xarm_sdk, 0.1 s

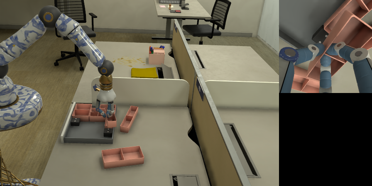R 550 59 861, 1 0 -100, 96 27 1, 1, tips 0 -10 145, 7 4 144, -6 4 144. Base. Camera 740 -1261 1664, -2 89 -45, 100 4 4
arm.set_servo_cartesian([549.7, 58.9, 861.1, 179.6, -0.2, 105.6])
arm.set_gripper_position(7)
arm.move_thumb(0.0, -9.8, 145.0)
arm.move_index(7.3, 4.3, 144.5)
arm.move_middle(-6.5, 4.0, 144.5)
base.move(0.0, 0.0, 0.0)

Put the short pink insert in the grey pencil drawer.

arm.set_servo_cartesian([525.2, 72.9, 860.8, 179.6, -0.2, 124.6])
arm.set_gripper_position(0)
arm.move_thumb(0.0, -1.7, 140.4)
arm.move_index(-2.9, -1.3, 138.0)
arm.move_middle(3.4, -1.6, 137.8)
base.move(-0.2, 0.1, 0.0)
